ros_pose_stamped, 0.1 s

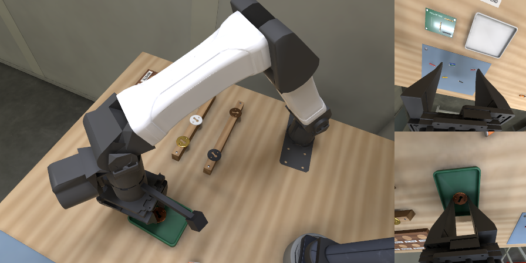R 305 17 23, 1 -1 -100, 3 100 -1, 31. L 398 294 110, -6 -2 -100, -1 100 -2, 75. Camera 192 168 557, 17 -56 -81, -94 -35 5
right_pose: {position: {x: 0.3051, y: 0.0169, z: 0.0228}, orientation: {x: 0.016, y: 1.000, z: -0.006, w: 0.004}}
right_gripper: {position: 0.0307}
left_pose: {position: {x: 0.3984, y: 0.2941, z: 0.1098}, orientation: {x: 0.002, y: -1.000, z: 0.011, w: 0.029}}
left_gripper: {position: 0.0750}

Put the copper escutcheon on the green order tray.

right_pose: {position: {x: 0.3048, y: 0.0168, z: 0.0161}, orientation: {x: 0.016, y: 1.000, z: -0.006, w: 0.004}}
right_gripper: {position: 0.0292}
left_pose: {position: {x: 0.3984, y: 0.2940, z: 0.1098}, orientation: {x: 0.002, y: -1.000, z: 0.011, w: 0.029}}
